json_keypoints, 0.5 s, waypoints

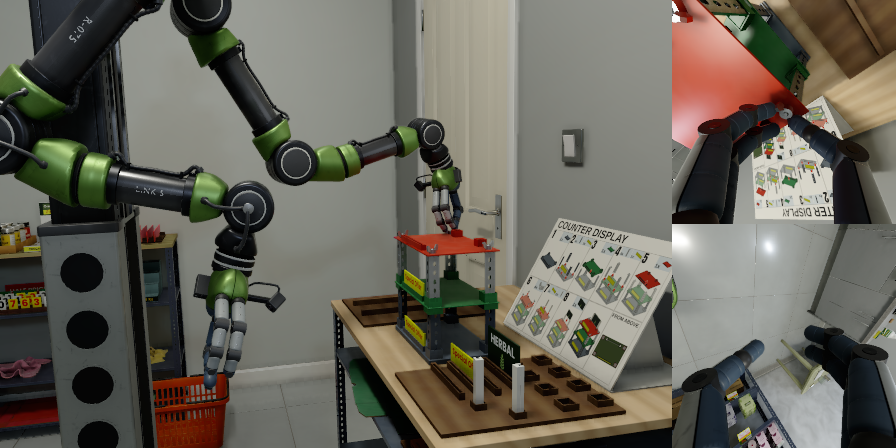R 81 -314 178, -18 -64 -75, 28 -76 58, 42, tips 0 -30 145, 12 29 146, -12 29 147. L 656 268 261, 2 -28 -96, 78 61 -16, 10, tips 0 14 144, 12 -16 147, -12 -11 146. Base. Camera 104 -1070 474, 19 97 -14, 98 -20 -3
{"right": {"points": [102.4, -237.1, 267.9, 72.2, -290.3, 160.2, 89.3, -337.4, 196.3], "thumb": [0.0, -29.6, 145.2], "index": [11.5, 29.3, 146.4], "middle": [-11.5, 29.3, 146.5]}, "left": {"points": [653.4, 301.9, 376.3, 667.3, 277.7, 258.6, 643.8, 259.2, 263.6], "thumb": [0.0, 13.8, 144.3], "index": [11.5, -16.2, 146.8], "middle": [-11.5, -10.9, 145.7]}, "base": [0.0, 0.0, 0.000]}

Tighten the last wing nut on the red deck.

{"right": {"points": [102.9, -237.2, 267.9, 72.6, -290.4, 160.1, 89.8, -337.5, 196.2], "thumb": [0.0, -29.7, 145.2], "index": [11.5, 28.9, 146.3], "middle": [-11.5, 29.4, 146.4]}, "left": {"points": [644.2, 302.4, 410.8, 662.1, 282.2, 292.1, 631.9, 255.2, 299.3], "thumb": [0.0, 19.9, 145.8], "index": [11.5, -18.2, 146.3], "middle": [-11.5, -17.6, 147.2]}, "base": [-0.1, 0.0, 0.000]}
